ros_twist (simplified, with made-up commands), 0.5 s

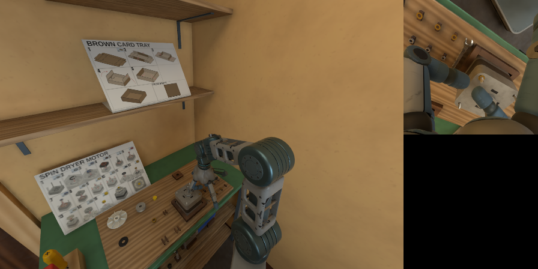R 478 -67 127, 3 0 -100, -13 99 0, 11, tips 0 -15 127, 114 0 146, 0 15 128, -114 0 146. Base. Camera 24 129 731, 80 -33 -50, -38 -93 0

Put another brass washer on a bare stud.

twist: {linear: {x: 0.056, y: -0.190, z: -0.103}, angular: {x: 0.04, y: -0.18, z: 0.32}}
gripper: {position: 0.012}
thumb: {thumb_x: 0.000, thumb_y: 0.000, thumb_z: 0.000}
index: {index_x: 0.007, index_y: 0.000, index_z: -0.007}
middle: {middle_x: 0.000, middle_y: 0.000, middle_z: 0.000}
ring: {ring_x: -0.008, ring_y: 0.000, ring_z: -0.007}
cmd_vel: {linear: {x: 0.000, y: 0.000}, angular: {z: 0.000}}
